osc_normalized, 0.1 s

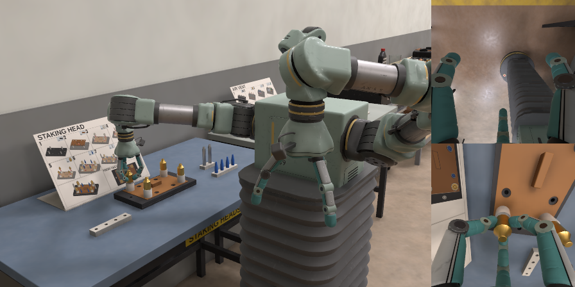R 137 -691 80, 0 0 -100, 35 94 0, 20, tips 0 -19 144, 15 9 143, -15 9 143. L 487 229 366, 0 0 -100, 51 -86 0, 142, tips 0 82 147, 71 -41 147, -71 -41 147. Base. Camera 1139 569 698, -74 -61 -30, -63 77 -2

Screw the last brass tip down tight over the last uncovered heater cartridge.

[0.000, 0.000, 0.000, 0.000, 0.001, -0.349, 0.92, 0.000, 0.000, 0.000, -0.001, 0.007, 0.005, -0.005, -0.008, 0.004, 0.000, 0.000, 0.000, 0.000, 0.000, 0.000, -1.00, 0.000, 0.000, 0.000, 0.000, 0.000, 0.000, 0.000, 0.000, 0.000, 0.000, 0.000, 0.000]
